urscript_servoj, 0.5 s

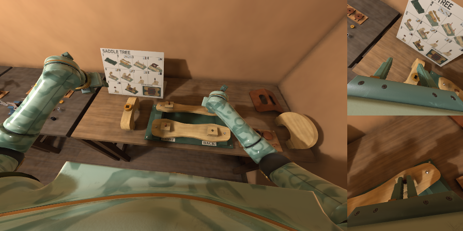R joints 30 17 -42 92 31 -98 -95, 533 -167 117, 56 -15 -81, -26 -97 0, 10. L joints 17 52 -9 122 67 -111 -95, 463 404 274, 58 23 -78, 37 -93 0, 66. Torso joints 486. Base. Camera 93 8 651, 55 6 -84, 11 -99 0
servoj([0.5183, 0.2951, -0.7268, 1.6118, 0.5484, -1.7155, -1.6524]) # right
rq_move(231) # right
servoj([0.2938, 0.9081, -0.1633, 2.1376, 1.1647, -1.9414, -1.6646]) # left
rq_move(102) # left
set_torso([0.486])
set_base([0.000, 0.000, 0.0000])

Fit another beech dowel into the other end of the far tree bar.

servoj([0.5101, 0.2999, -0.7306, 1.6230, 0.5430, -1.7155, -1.6457]) # right
rq_move(194) # right
servoj([0.2953, 0.9096, -0.1622, 2.1392, 1.1684, -1.9442, -1.6627]) # left
set_base([0.000, 0.000, 0.0002])
